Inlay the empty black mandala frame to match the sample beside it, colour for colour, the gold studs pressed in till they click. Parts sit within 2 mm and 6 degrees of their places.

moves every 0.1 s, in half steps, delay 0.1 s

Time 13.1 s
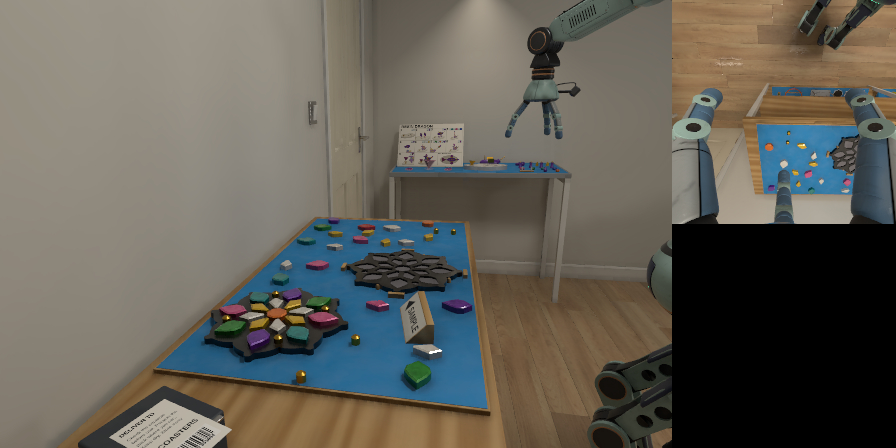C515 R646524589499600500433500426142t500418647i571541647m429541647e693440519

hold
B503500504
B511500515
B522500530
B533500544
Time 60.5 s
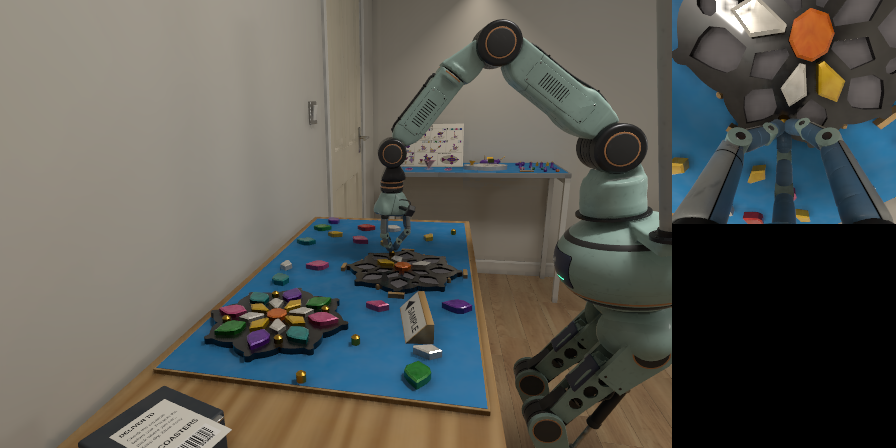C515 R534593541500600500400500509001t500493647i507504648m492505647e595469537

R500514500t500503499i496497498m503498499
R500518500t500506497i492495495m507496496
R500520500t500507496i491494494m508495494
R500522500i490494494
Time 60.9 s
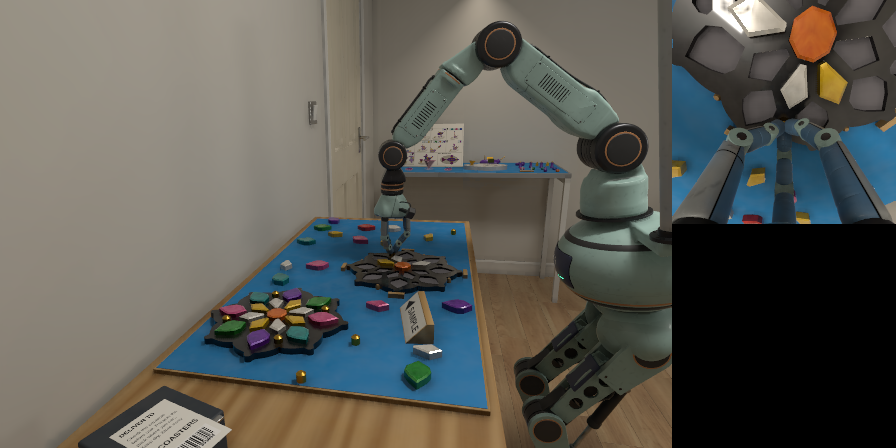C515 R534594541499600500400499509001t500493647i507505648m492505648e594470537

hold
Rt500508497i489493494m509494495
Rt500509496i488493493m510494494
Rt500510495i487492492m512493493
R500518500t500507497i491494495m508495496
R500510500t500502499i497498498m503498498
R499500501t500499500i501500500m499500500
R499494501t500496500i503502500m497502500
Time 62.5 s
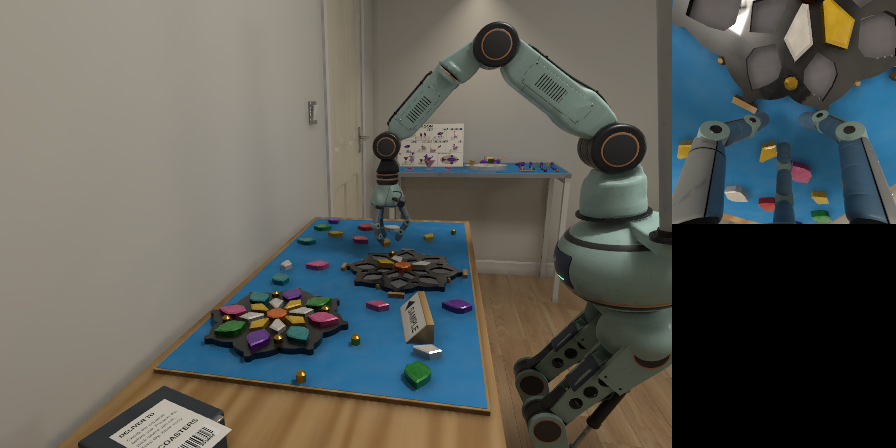C515 R531589556500600500403500522039t500472647i524514646m476514647e596470544

R493514561500516500500
R496514533
R499508516501504501500
R500504503
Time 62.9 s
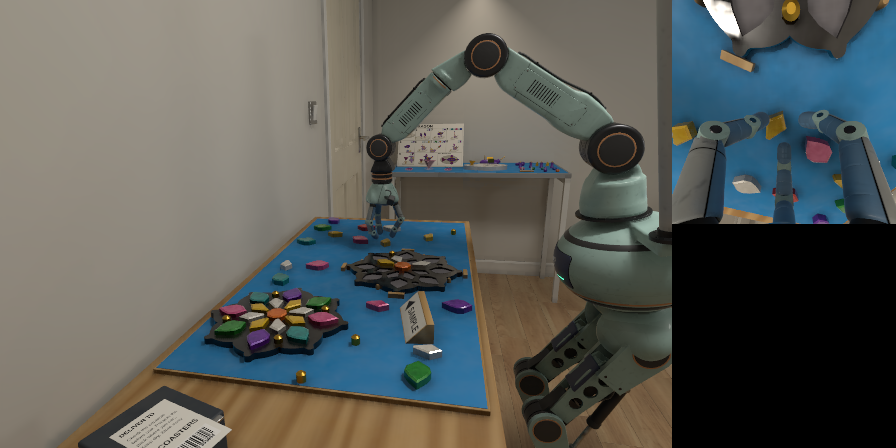C515 R530592570500600499406500534040t500472647i524514646m476514647e593475551

hold
hold
hold
hold
R500506500
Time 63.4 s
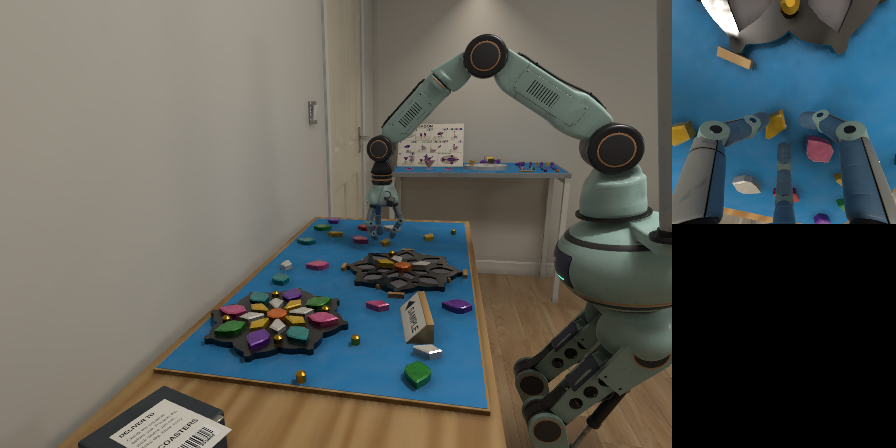C515 R530592570500600500406500534040t500472647i524514646m476514647e593475551

R501512501
R501518501
R500522500499498499500
R500520500
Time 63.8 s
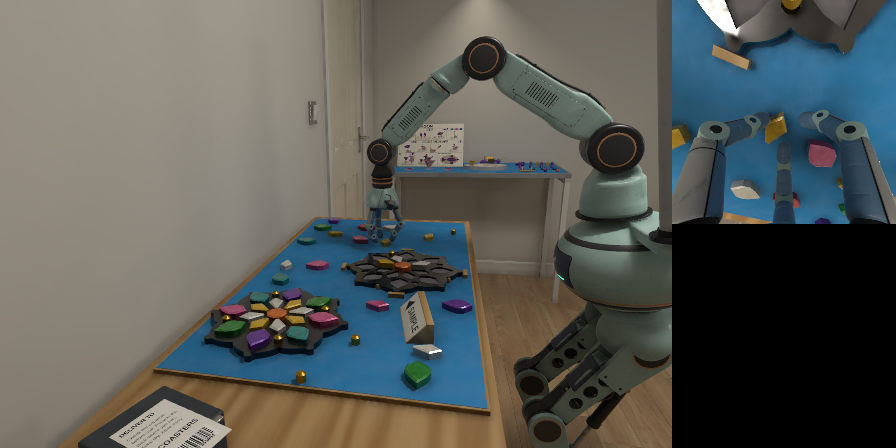C515 R530595570500600500406500534040t500472647i524514646m476514647e593476551

R501516501
R500508500
hold
hold
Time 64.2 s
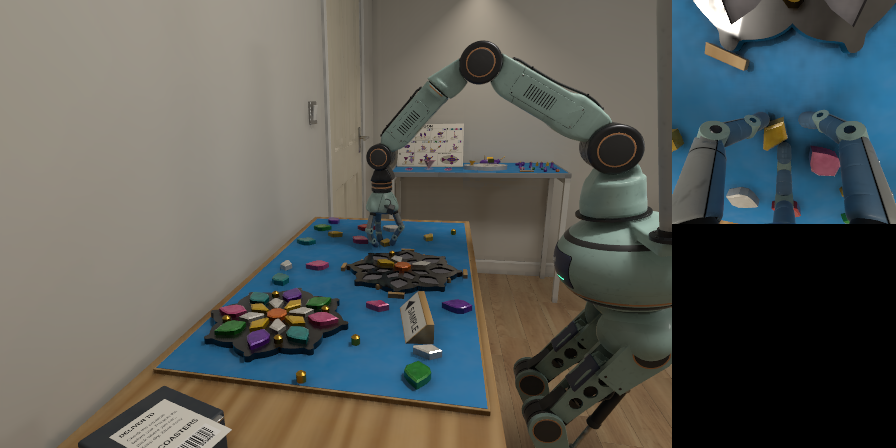C515 R530598570500600499406501533040t500472647i524514646m476514647e591478552

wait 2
Rt500506500i496498500m505497500
hold
Rt500506500i496498500
Rt500502500i496498500
Rt500500499i496498500m500499499
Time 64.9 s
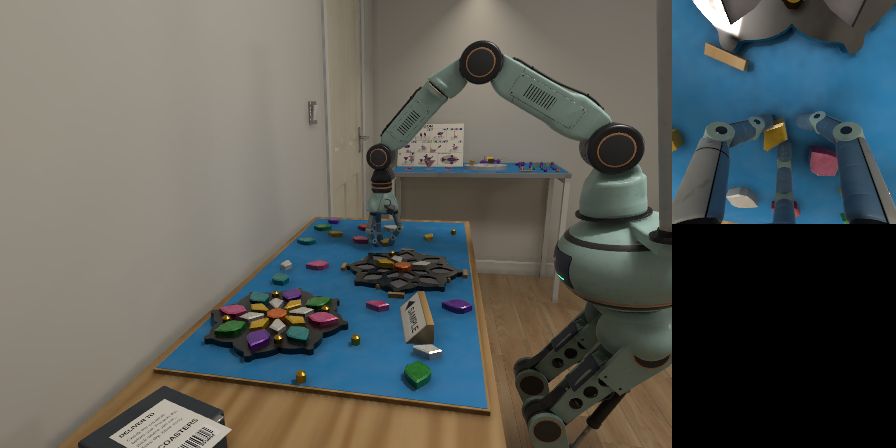C515 R530598570500600499406501533031t500477647i521512646m479512647e591478552

Rt500503499i499499500m503497499
R500496500
R500490500i500500499
R501474496500498500500
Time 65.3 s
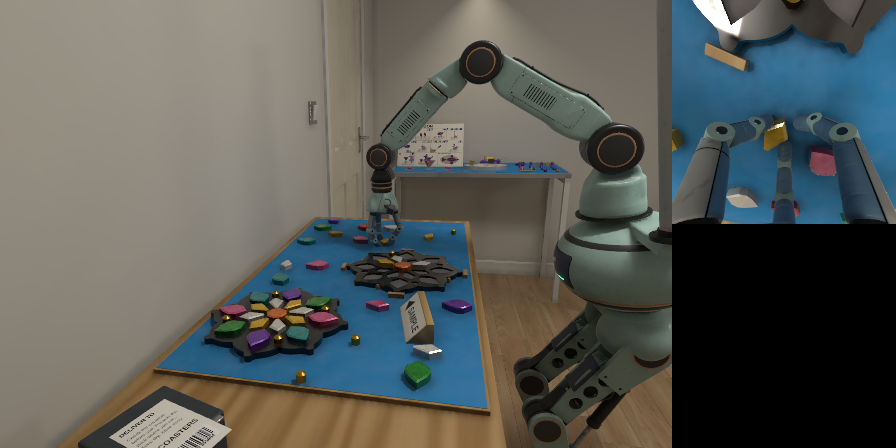C515 R530598570500600499406501533029t500478647i519510647m480512647e591478552

R504456487500494500500
R511454469500482500500
R515466445500468500500
R522482421500456500500
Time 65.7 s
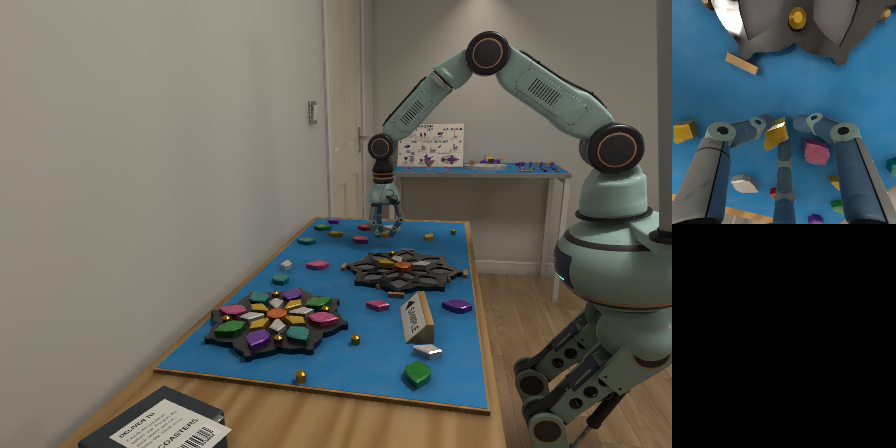C515 R531590567500600500404500527028t500478647i518510646m480513647e595472549

R528492404500446500500
R531498395499440499500
R534500392499438499500
R532500394499440499500
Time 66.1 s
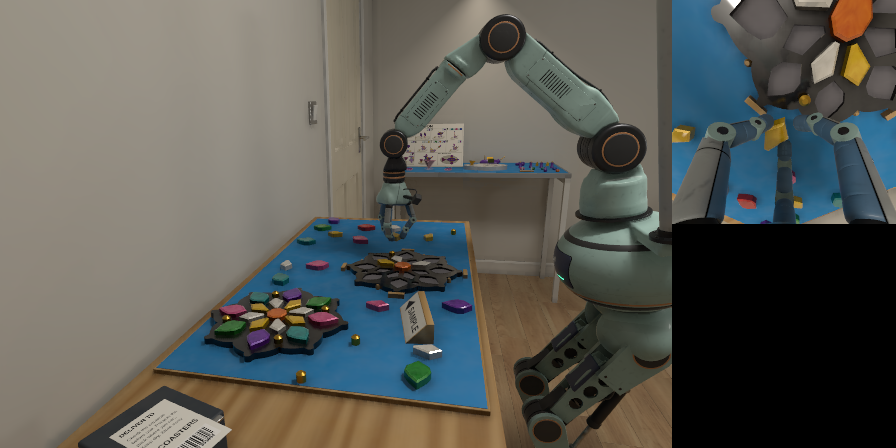C515 R537588547500600500401500487028t500478647i518510646m480513647e599465540

R531498395499440499500
R531500395499440499500
R531500398499442499500
R527502411499448499500
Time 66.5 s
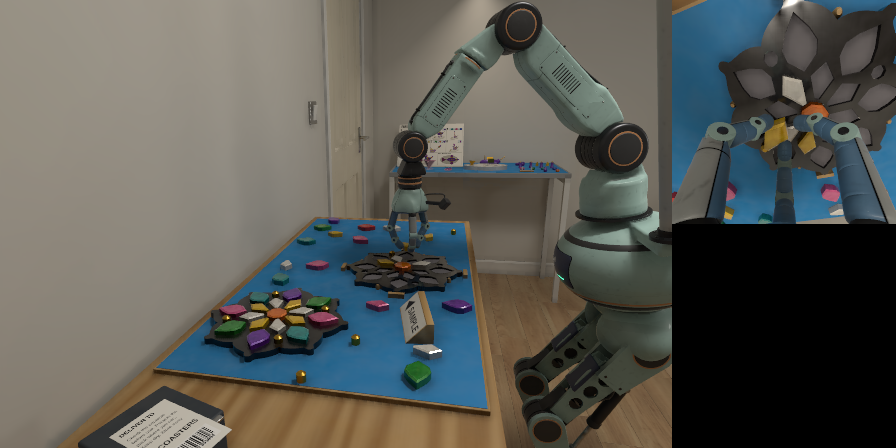C515 R544588523500600500417501444028t500478647i518510646m480513647e602461529

R522510429497460500500
R514520455497474500500
R507528479500488500500
R501526493500496500500
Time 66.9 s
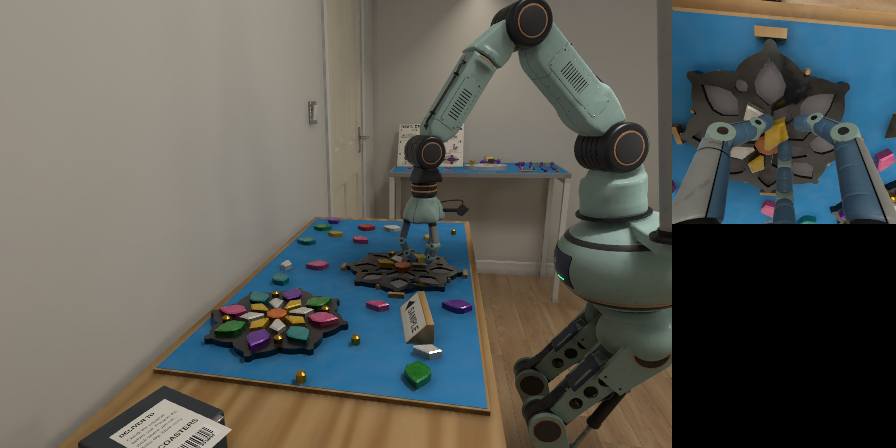C515 R549590507500600500439500421028t500478647i518510646m480513647e603461522

R501518499
R500510500
hold
hold
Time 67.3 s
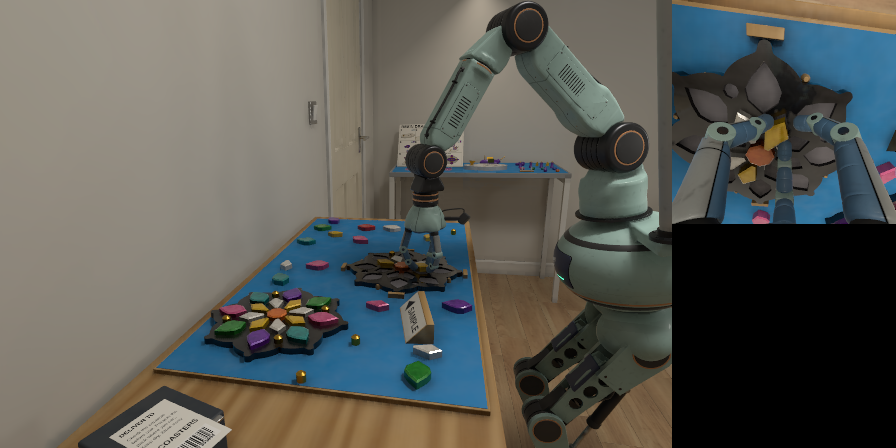C515 R550594506500600500440500420028t500478647i518510646m480513647e601464521

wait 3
R503500500499500501500
R503502500499498504500
R501504499
R500506500
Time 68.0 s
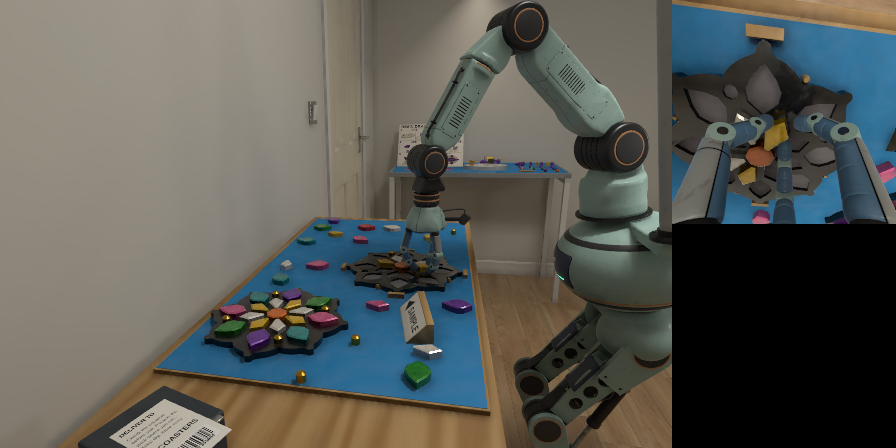C515 R550594506499600499440499420028t500478647i518510646m480513647e601463521

R500508500
R500508500
R500506500
hold
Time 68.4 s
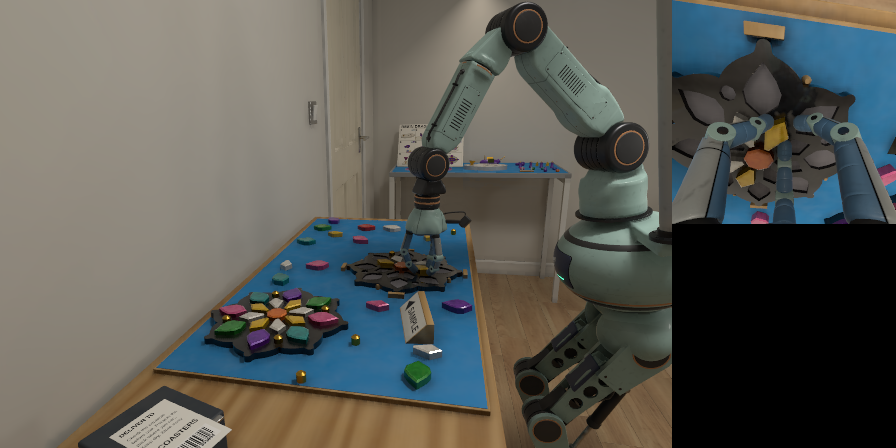C515 R550596506498600499441499420028t500478647i518510646m480513647e600464521

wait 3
R500502500t500501499m501498499
Rt500499500m501500500
Rt500498500i502501500m498501500
Rt500496500i503502500m496502500
R500496500
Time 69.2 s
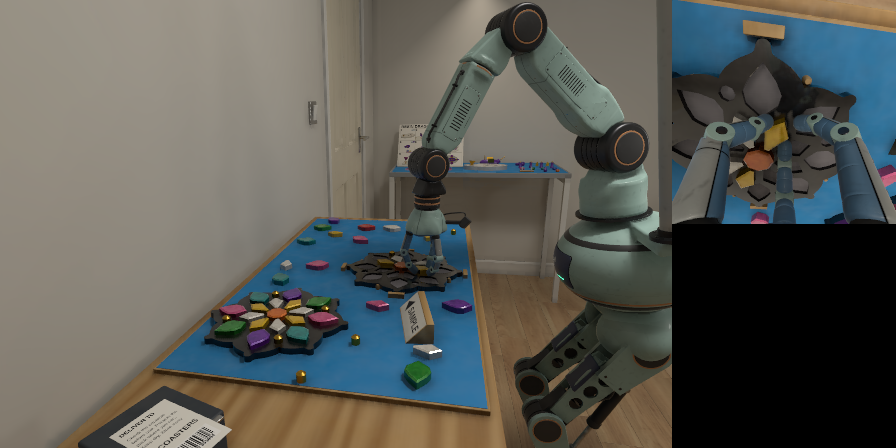C515 R550596506498600499441499420029t500477647i518510646m480513647e600464521

R499486501
R494470509t500498500m499500500
R489460523t500499500i501501501
R476468550500498500500i501501501
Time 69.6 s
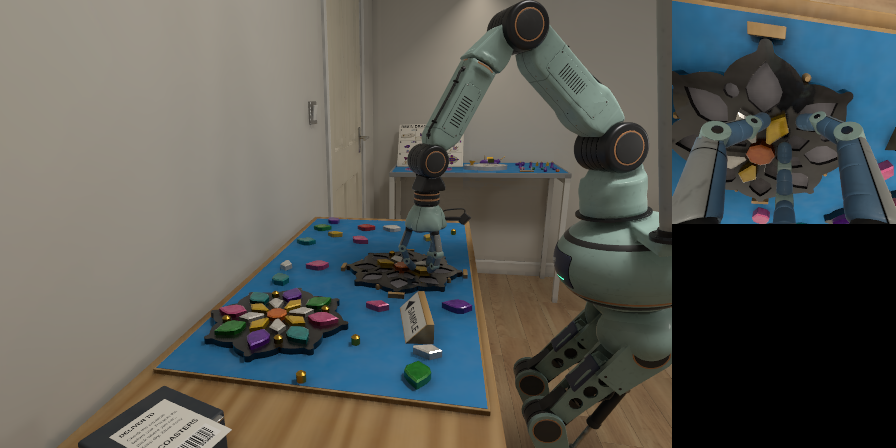C515 R549593507498600499441499420036t500474647i521512646m476514647e602462522

R463482576499496499500i502501501m501499500
R451494601500496497500t500501500
R444500613501496499500
R444502619503494500500
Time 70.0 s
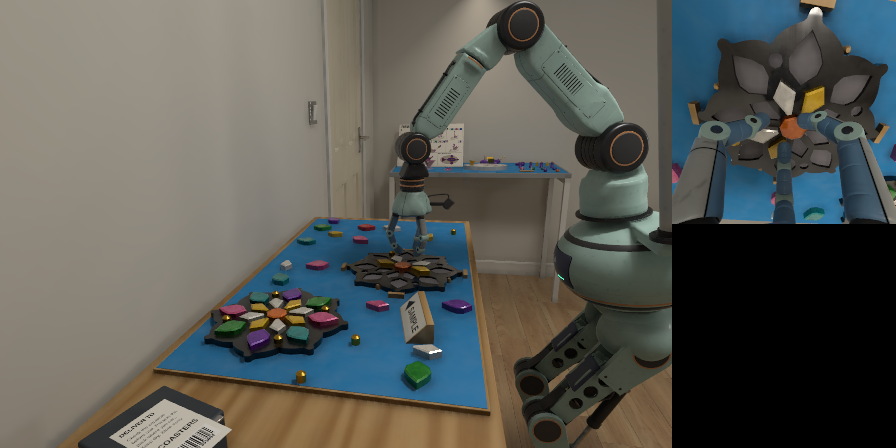C515 R542588523499600499442499418037t500473647i522513647m477514647e601462530

R444500619501494501500
R444500619500496500500
R442502620501496499500
R442506618503496500500
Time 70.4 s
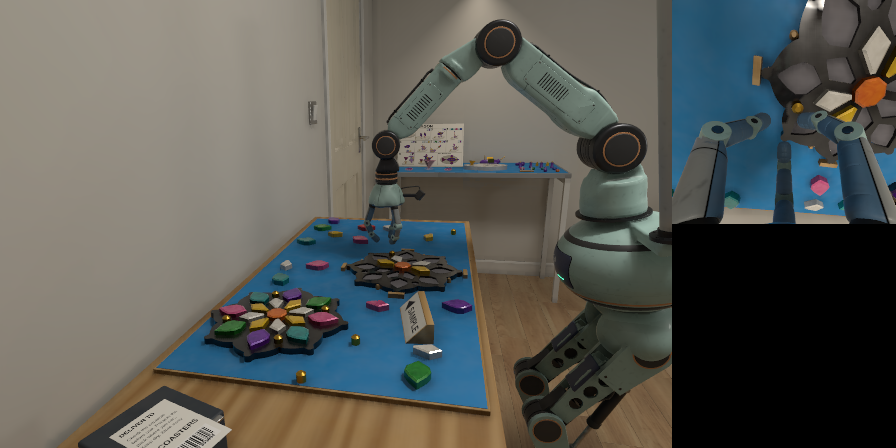C515 R529588549500600499446499416036t500474647i523513647m477513647e595470541

R447508613501496501500
R458516593501496501500
R468522567
R482518535503498500500
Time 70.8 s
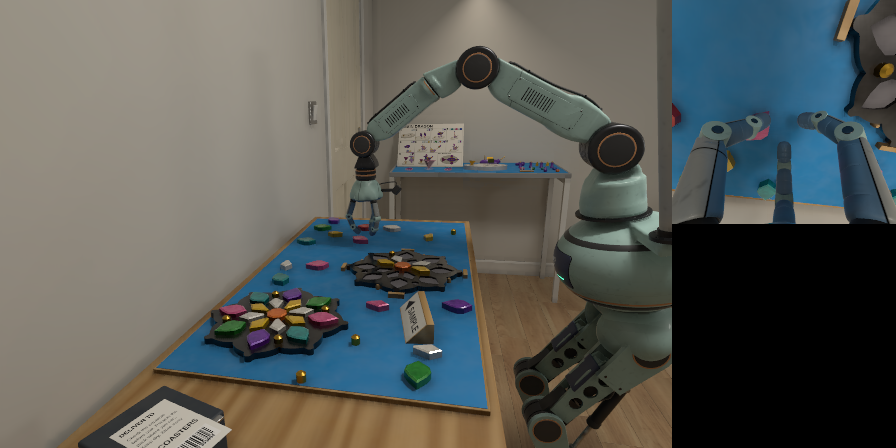C515 R517590573500600499449499414036t500474647i523513647m477513647e588483553

R492510514
R499504504501500501500
hold
hold
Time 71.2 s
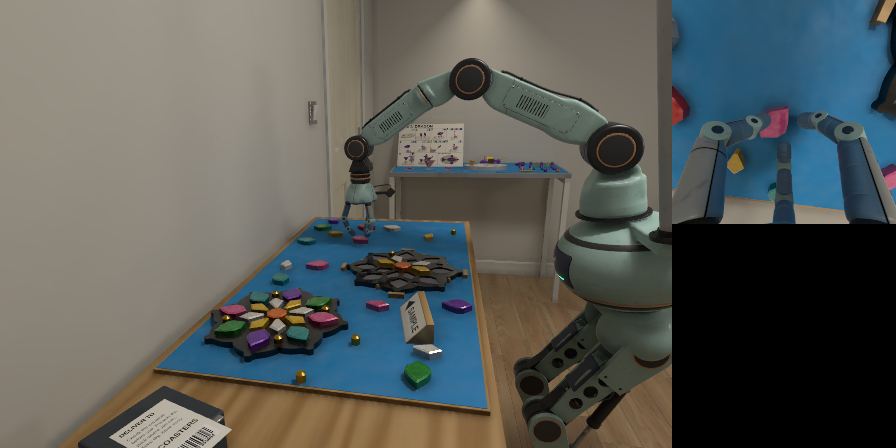C515 R515592578501600500449500414036t500474647i523513647m477513647e586487555

R499500499
hold
hold
hold
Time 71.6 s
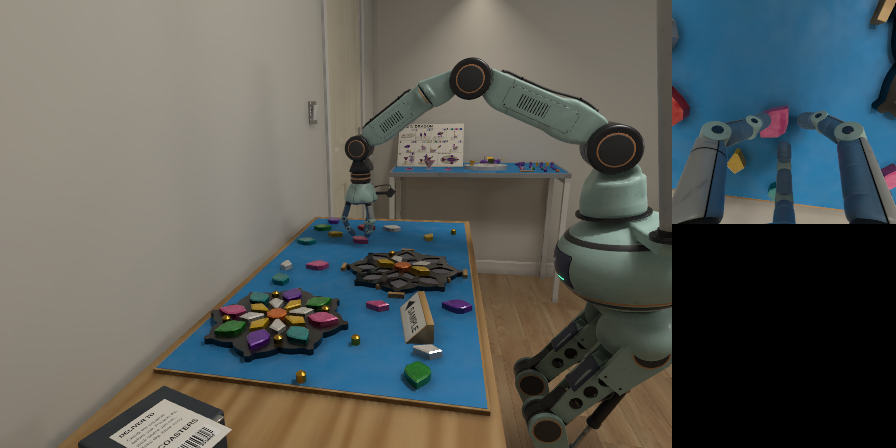C515 R515592578500600500449500414036t500474647i523513647m477513647e586487555

R500502500t500491500i508504500m492504500
R500504500
R500508500
R500512500
R500514500i501501500
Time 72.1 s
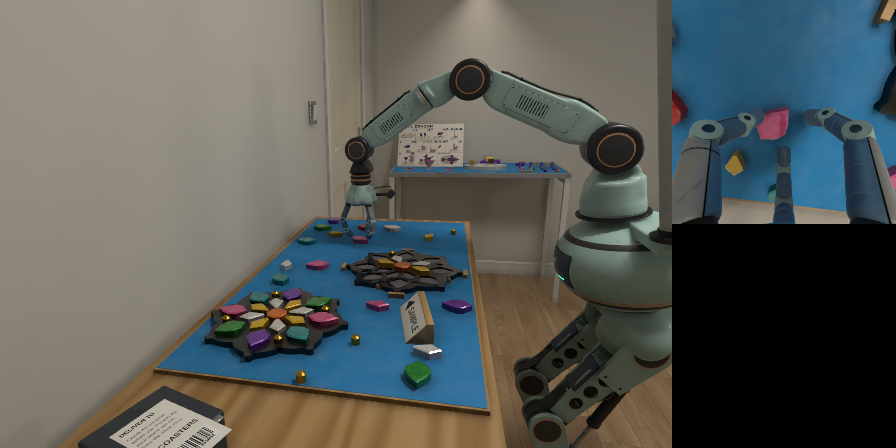C515 R515594578500600500449500414053t500465647i530517647m470517647e586488555

R500516500
R500516500
R500514500
R500510500
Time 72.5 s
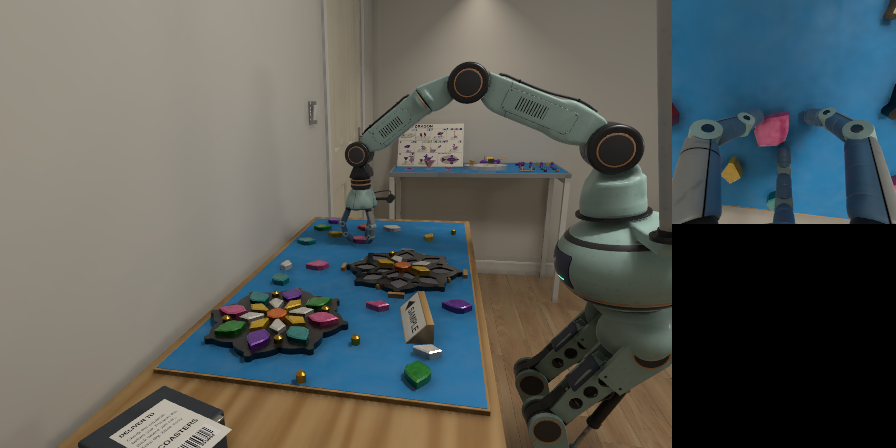C515 R515597578500600500449500414054t500465647i530517647m470517647e585490555

R500506500
hold
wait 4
Rt500505500i495498500m505497500
hold
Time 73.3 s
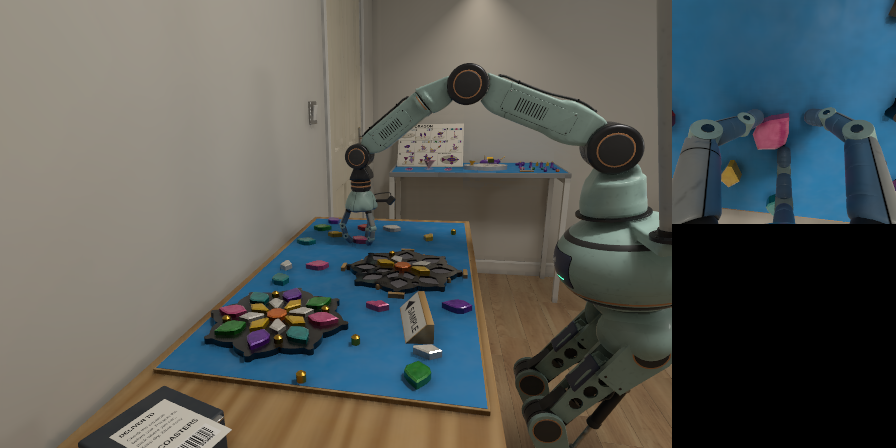C515 R515598578500600500449500414054t500465647i530517647m470517647e585490555

Rt500505500i496497500m505497500
Ri496497500m502499500
Rt500503499i498498499m504498498
hold
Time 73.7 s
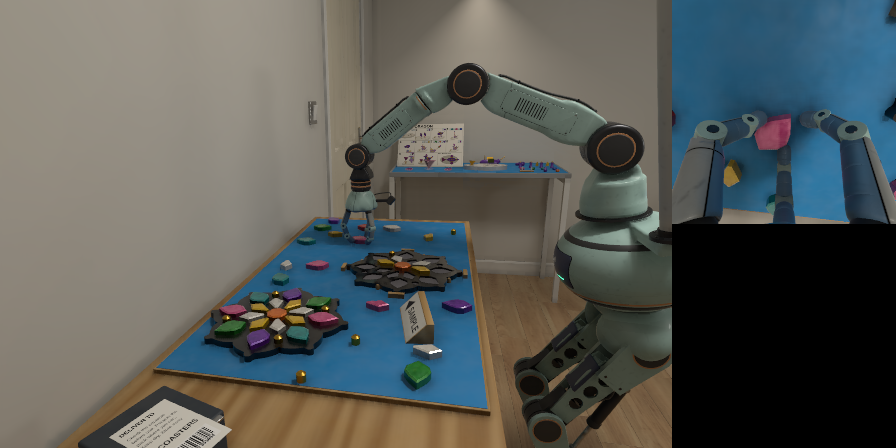C515 R515598578500600500449500414044t500469647i525514647m473516647e585490555

R500496500t500504499i498499499m504496498
R500488500m503496499
R503474497
R507456490500498500500
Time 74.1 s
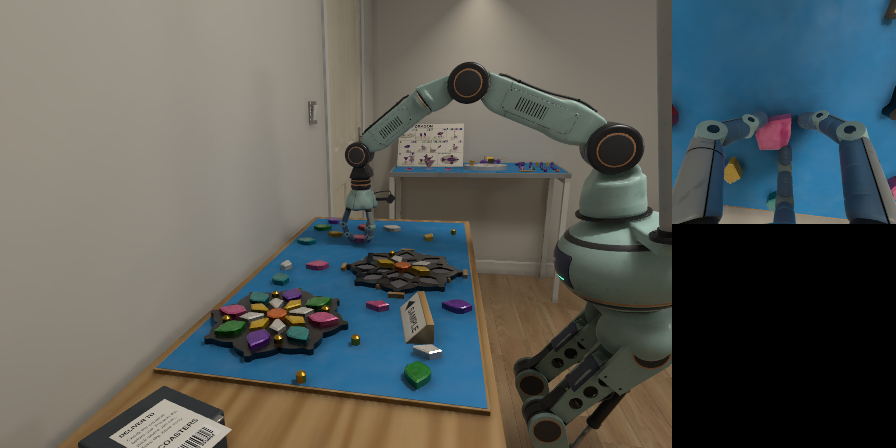C515 R515596578500600500449500414042t500470647i523513646m475516646e585490555

R520452472500494500500
R537464446500490500500
R552478425500486500500
R561490411499482499500
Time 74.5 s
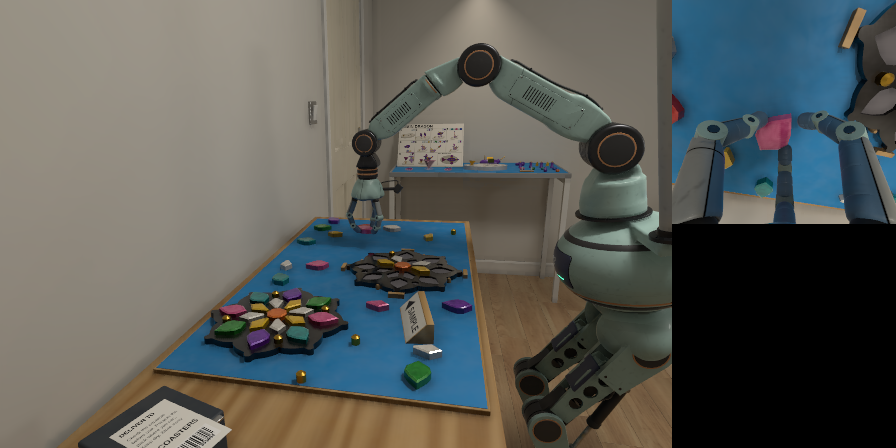C515 R521588570500600500454500411041t500470647i523513646m475516647e590480551

R566498402499480499500
R568500404499480499500
R568498404499480499500
R569498399499480499500
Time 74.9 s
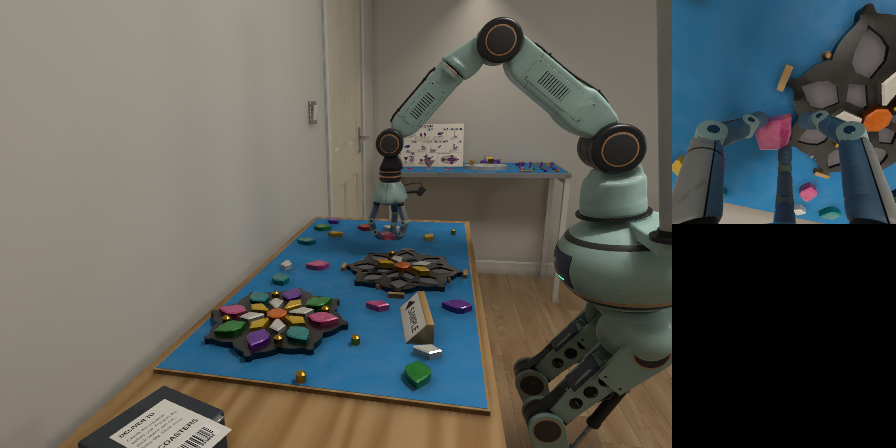C515 R535587549500600500468500405041t500470647i523513646m475516647e598467542

R568500401499480499500
R568500404499480499500
R566498405499480499500
R565498406499482499500
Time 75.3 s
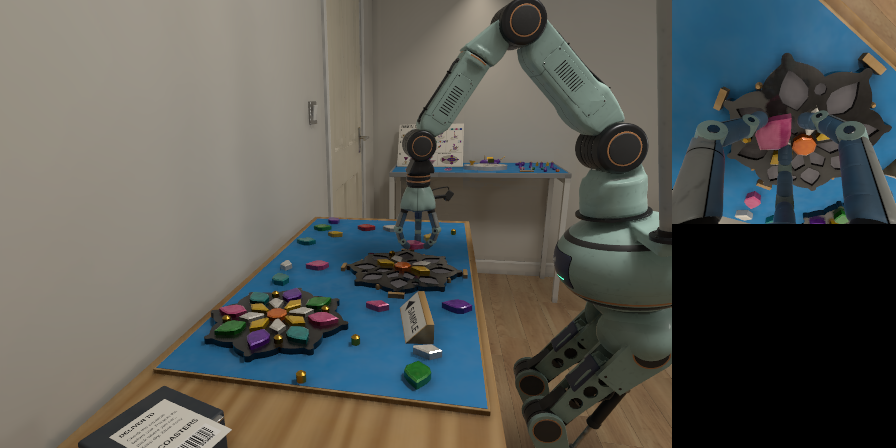C515 R551587527500600500483500402041t500470647i523513646m475516647e605459532

R558504416500484500500
R545510435499486499500
R531520457499490499500
R514530480
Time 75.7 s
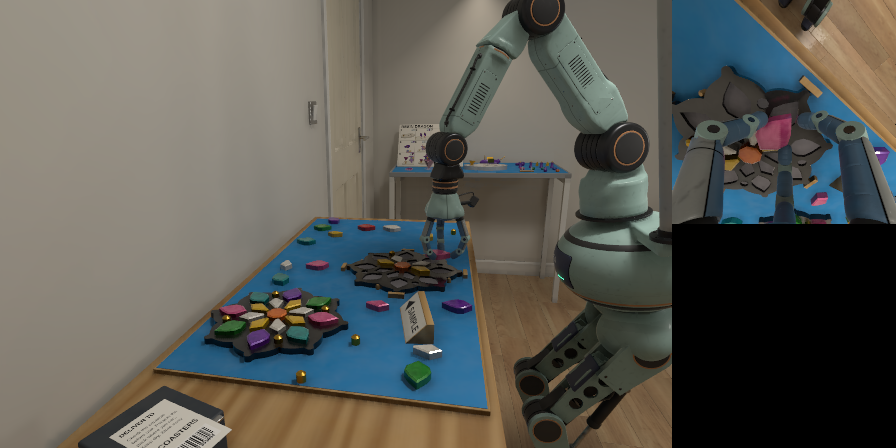C515 R563589510500600500495500400041t500470647i523513646m475516647e610455524

R504530493
R501520499
R500510500
hold
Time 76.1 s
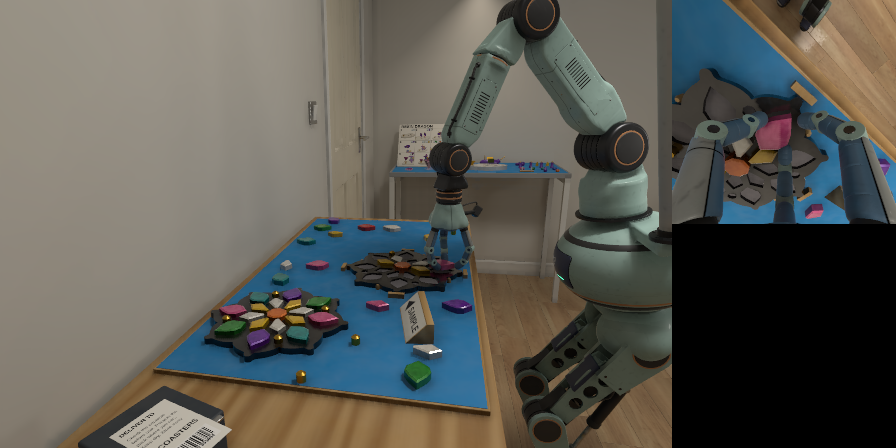C515 R564594509500600500495500400041t500470647i523513646m475516647e607458523

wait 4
R499500501
R500502503500502500500
R500504503
R500506500
